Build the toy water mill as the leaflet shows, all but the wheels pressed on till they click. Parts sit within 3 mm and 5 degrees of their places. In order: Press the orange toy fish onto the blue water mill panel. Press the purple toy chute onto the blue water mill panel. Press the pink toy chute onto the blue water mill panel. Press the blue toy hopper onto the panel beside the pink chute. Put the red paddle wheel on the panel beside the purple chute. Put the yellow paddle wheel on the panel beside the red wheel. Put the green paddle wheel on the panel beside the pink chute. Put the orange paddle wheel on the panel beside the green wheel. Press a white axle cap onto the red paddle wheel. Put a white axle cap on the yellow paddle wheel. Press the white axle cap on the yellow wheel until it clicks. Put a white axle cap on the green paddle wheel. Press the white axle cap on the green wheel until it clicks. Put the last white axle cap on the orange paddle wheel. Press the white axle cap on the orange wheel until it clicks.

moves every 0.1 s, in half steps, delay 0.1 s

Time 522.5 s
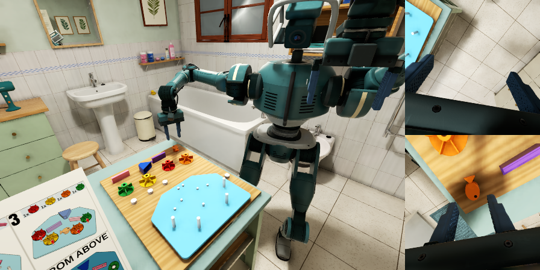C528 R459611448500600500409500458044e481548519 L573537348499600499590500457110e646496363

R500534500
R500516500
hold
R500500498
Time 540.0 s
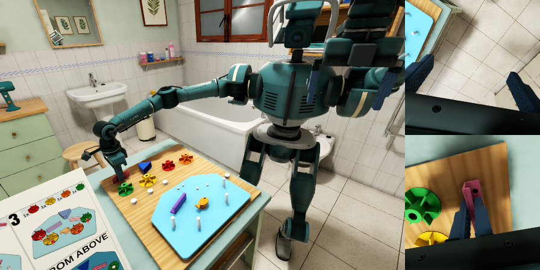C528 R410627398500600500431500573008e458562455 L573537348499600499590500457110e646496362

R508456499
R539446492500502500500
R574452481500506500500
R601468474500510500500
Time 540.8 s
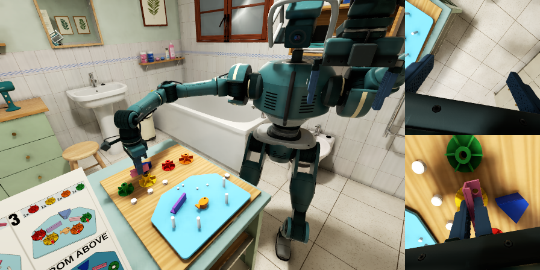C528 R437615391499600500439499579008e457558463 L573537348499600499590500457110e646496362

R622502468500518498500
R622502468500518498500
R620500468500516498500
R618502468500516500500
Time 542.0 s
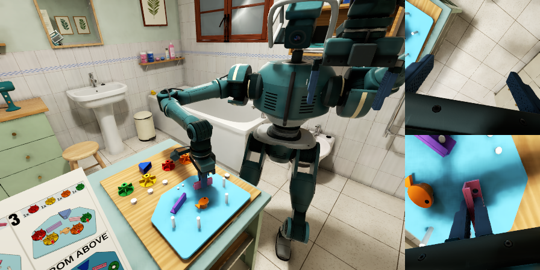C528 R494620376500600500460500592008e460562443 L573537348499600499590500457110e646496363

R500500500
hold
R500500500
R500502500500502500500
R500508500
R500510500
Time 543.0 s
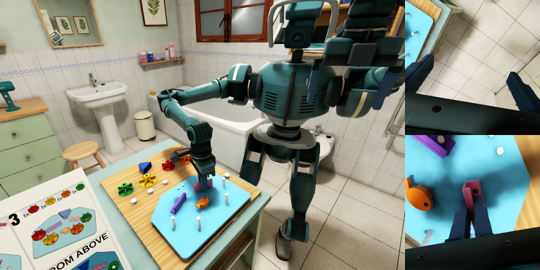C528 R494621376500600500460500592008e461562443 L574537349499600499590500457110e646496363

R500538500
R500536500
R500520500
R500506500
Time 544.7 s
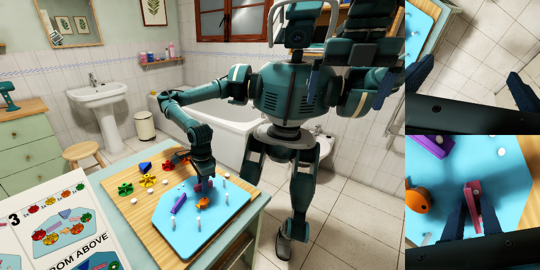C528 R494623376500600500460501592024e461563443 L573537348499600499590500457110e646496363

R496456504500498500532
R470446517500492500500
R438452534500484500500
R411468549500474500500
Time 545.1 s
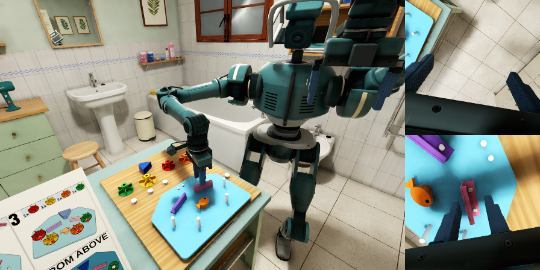C528 R490614378500600500456500590040e460560446 L574537348499600499590500457110e646496363

R398486558500464500500
R391496563502458500500
R389500563500454500500
R389502561500452500500
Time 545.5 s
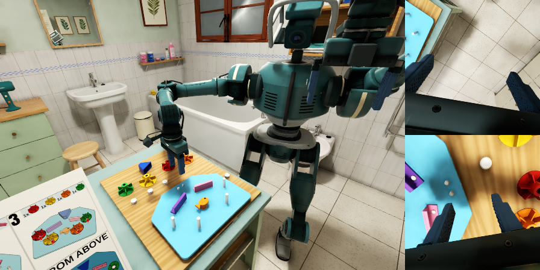C528 R467611391500600500434500575056e457557463 L573537348499600499590500457110e646496363

R391502561500452500500
R393502560500454500500
R396506558500460500500
R408514551500470500500
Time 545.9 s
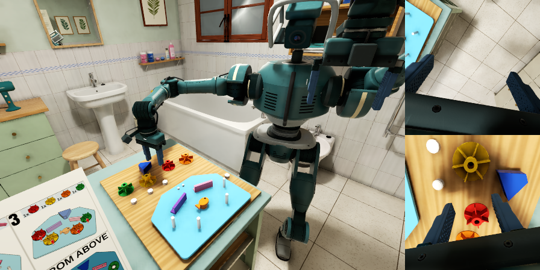C528 R444611404501600500413501549056e458556477 L573537348499600499590500457110e646496363

R428520541500478502500
R457526524500488502500
R481528510
R496518502500498500500
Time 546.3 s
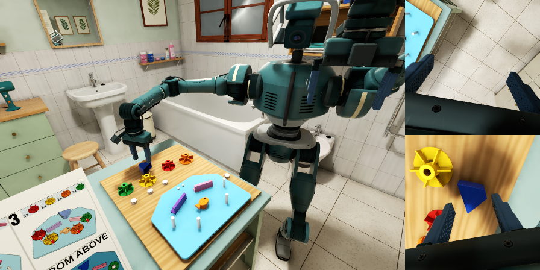C528 R430616412500600500407500537056e459556481 L573537348499600499590500457110e646496363

hold
R500500500
R500500500
R500504500
R500522500500498500500
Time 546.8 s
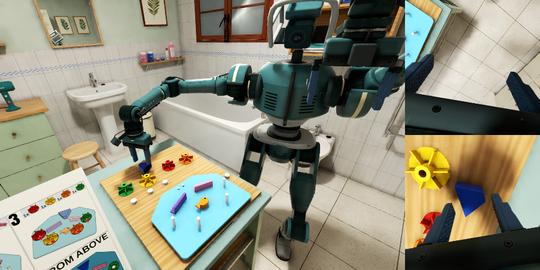C528 R430618412500600500407500536056e459557481 L573537348499600499590500457110e646496363

R502540500500496500500e498502496
R500544498e499500494
R500536498500498502460
R500522500500500500460
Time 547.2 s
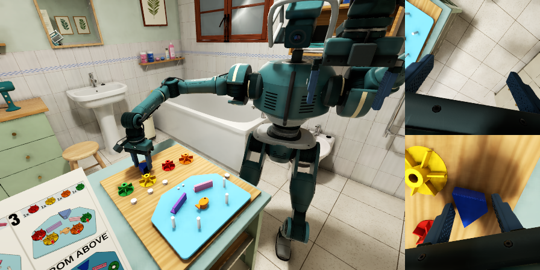C528 R430625412500600500406500534055e459557480 L573537348499600499590500457110e646496362

R500508500500500500460
R500500500500500500460
R500500500500500500490
R500500500500500500490
R500500500500500500490
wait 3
R500478500
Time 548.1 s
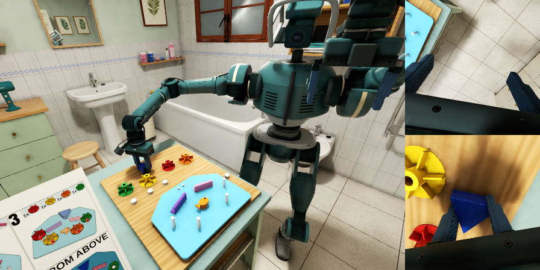C528 R430627412500600500406500534040e459557479 L573537348499600499590500457110e646496362

R504458498500496500500
R520448486500478500500
R537452472500456500500
R548468463500436500500
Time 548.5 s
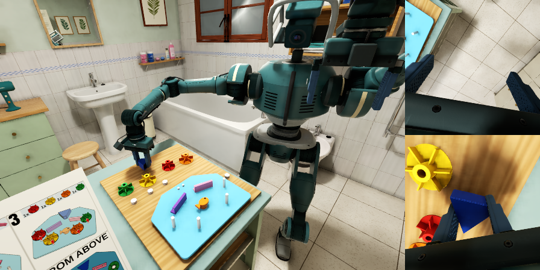C528 R432620411500600500404500527040e459556480 L573537348499600499590500457110e646496362

R550486461500424500500
R548496461500418500500
R544498464500416500500
R543500468500416500500
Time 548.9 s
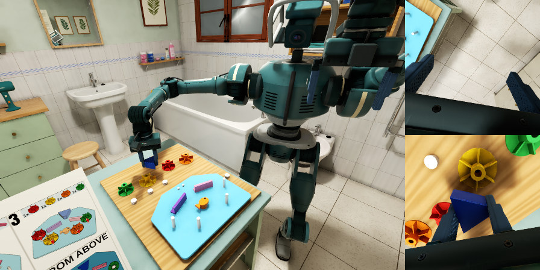C528 R442616402500600500403500474040e458557476 L573537348499600499590500457110e646496362

R541500470500418500500e496498476
R539500468500416500500e497496474
R539500468498416500500
R539500470500416498500
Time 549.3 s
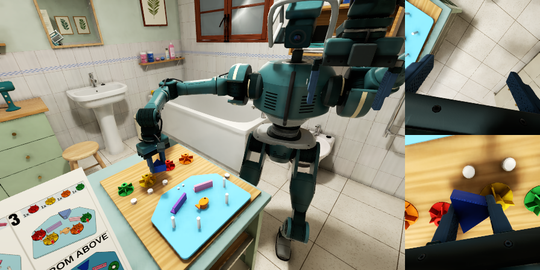C528 R451615395500600500437500422040e457557470 L573537348499600499590500457110e646496362

R539500470500416500500
R539500470500416500500
R541500468500416500500
R546500464500416500500
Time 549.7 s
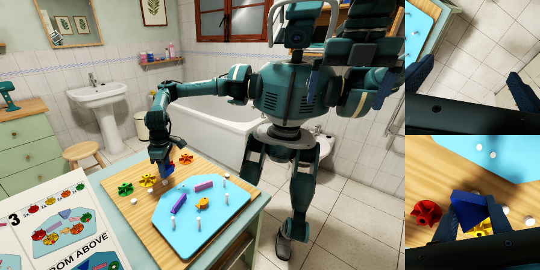C528 R460616389500600500495500400040e457558464 L573537348499600499590500457110e646496363

R548502463500418500500
R550508461500424500500e505502452
R550514461500434500500e504498456
R535520473500458500500e505506466
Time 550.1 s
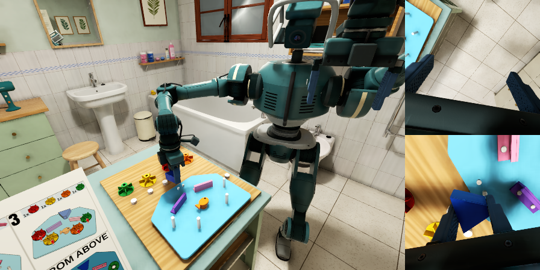C528 R471616381500600500553500415040e458559454 L573537348499600499590500457110e646496362

R515520487500482500500e504512484
R502514496e500502498
hold
R500500500
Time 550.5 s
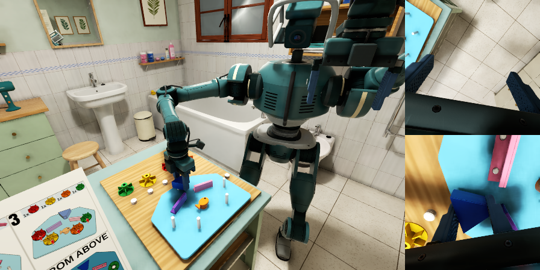C528 R475620377500600500569500428040e459560450 L573537348499600499590500457110e646496363

R500498500500500500500
R500500502
R500502502
R502504502500502500500
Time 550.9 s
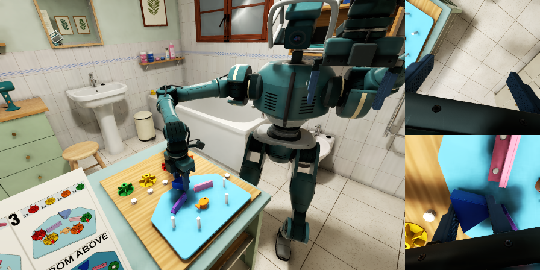C528 R475620377500600500569500428040e459559450 L573537348499600499590500457110e646497363

R502506502
R500510500
R500512500
R500514500
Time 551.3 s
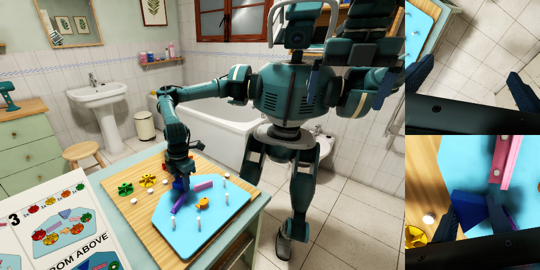C528 R476622377500600500568500427040e459560450 L573537348499600499590500457110e646497363

R500520500
R500522500
R500520500
R500518500
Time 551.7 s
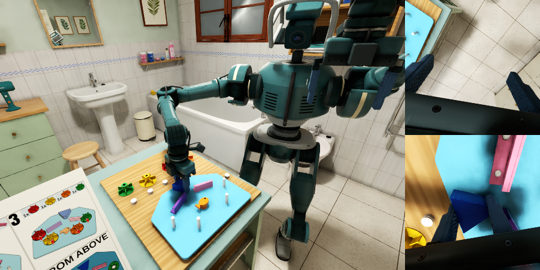C528 R475623377500600500568500427040e459561450 L574537349499600499590500457110e646497363

R500506500
R500492500
R500490500
R502490500
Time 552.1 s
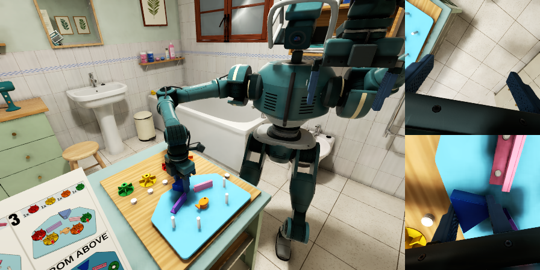C528 R475623377499600501568501427040e459561450 L573537348499600499590500457110e646497363

hold
hold
hold
R500502498
R500506498498500498515
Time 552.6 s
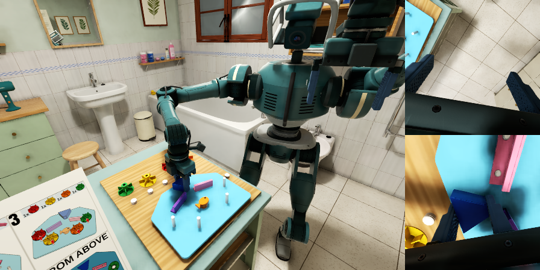C528 R476623377499600501568501427040e459560450 L573537348499600499590500457110e646497363

R500506500
hold
hold
R500496500
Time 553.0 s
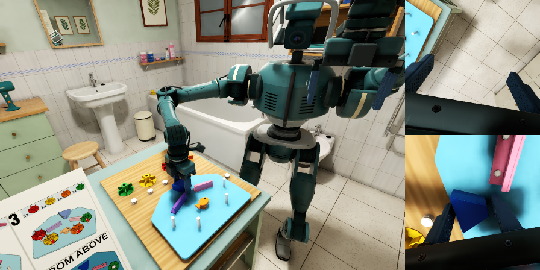C528 R476623377500600500568500427055e459561450 L573537348499600499590500457110e646497363

R500478500
R500454502
R495426512500502500500
R487410525500506500483
